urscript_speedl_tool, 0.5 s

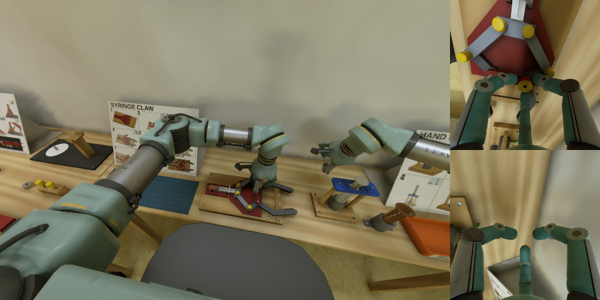R 411 462 400, 16 89 42, 55 -43 71, 29, tips 0 -22 133, 19 11 132, -19 11 133. L 134 523 329, 0 100 0, -53 0 85, 32, tips 0 24 146, 21 -12 147, -21 -12 147. Base. Camera 581, 0 71 71, 100 0 0

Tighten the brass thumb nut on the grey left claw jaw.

speedl(in_tool([0.000, 0.000, 0.000, 0.00, 0.00, 0.00]), a=5) # right
rq_move(203) # right
set_thumb([0.000, 0.000, 0.000]) # right
set_index([0.000, 0.000, 0.000]) # right
set_middle([0.000, 0.000, 0.000]) # right
speedl(in_tool([0.000, 0.000, 0.000, 0.00, 0.00, -1.98]), a=5) # left
rq_move(216) # left
set_thumb([0.000, -0.007, 0.000]) # left
set_index([-0.010, 0.005, 0.000]) # left
set_middle([0.010, 0.006, 0.000]) # left
set_base([0.000, 0.000, 0.000])
